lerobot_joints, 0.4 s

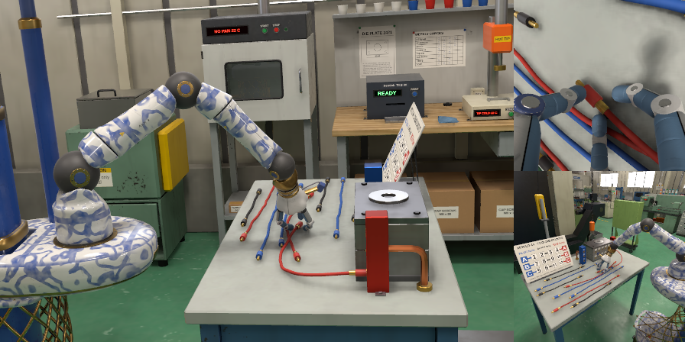R joints -25 53 -14 88 69 42 69, 603 274 864, 15 53 -83, -23 -80 -55, 34, tips 0 -25 146, 21 12 146, -22 13 146. Torso joints 558. Base. Camera 603 -1600 1525, -6 96 -26, 100 4 -6
{"j1.pos": -25.2, "j2.pos": 52.8, "j3.pos": -14.3, "j4.pos": 88.0, "j5.pos": 69.2, "j6.pos": 41.6, "j7.pos": 69.1, "grip.pos": 24, "thumb_x.pos": 0.0, "thumb_y.pos": -25.1, "thumb_z.pos": 146.5, "index_x.pos": 21.4, "index_y.pos": 12.1, "index_z.pos": 146.1, "middle_x.pos": -21.8, "middle_y.pos": 12.6, "middle_z.pos": 146.3, "t1.pos": 558.2, "forward.pos": 0.0, "left.pos": 0.0, "turn_left.pos": 0.0}

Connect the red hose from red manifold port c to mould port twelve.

{"j1.pos": -25.1, "j2.pos": 53.3, "j3.pos": -14.1, "j4.pos": 87.8, "j5.pos": 69.4, "j6.pos": 41.4, "j7.pos": 68.8, "grip.pos": 24, "thumb_x.pos": 0.0, "thumb_y.pos": -25.4, "thumb_z.pos": 146.6, "index_x.pos": 21.7, "index_y.pos": 12.3, "index_z.pos": 146.2, "middle_x.pos": -22.0, "middle_y.pos": 12.9, "middle_z.pos": 146.3, "t1.pos": 558.3, "forward.pos": 0.1, "left.pos": 0.0, "turn_left.pos": 0.0}
